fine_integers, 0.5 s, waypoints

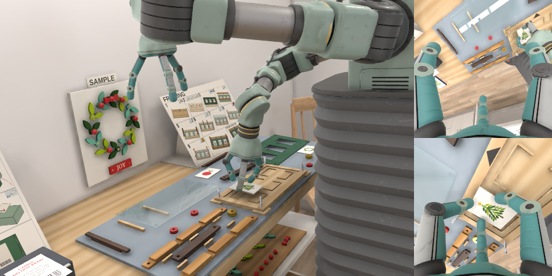R 411 123 54, 22 0 -97, -97 -1 -22, 46, tips 0 -26 144, 31 13 146, -30 13 146. L 498 312 352, 0 0 -100, 0 -100 0, 142, tips 0 82 147, 71 -41 147, -71 -41 147. Base. Camera -139 964 492, 59 -75 -28, -80 -59 -9
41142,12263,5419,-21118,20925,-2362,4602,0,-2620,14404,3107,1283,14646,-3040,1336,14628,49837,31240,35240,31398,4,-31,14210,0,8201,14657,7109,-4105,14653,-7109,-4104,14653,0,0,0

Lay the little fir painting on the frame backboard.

39535,13739,5377,-21089,20970,-2337,3157,0,-2667,14443,1890,1056,14314,-1855,1137,14293,49912,31120,35212,31414,5,-15,14210,0,8202,14656,7110,-4105,14653,-7109,-4104,14653,11,9,2
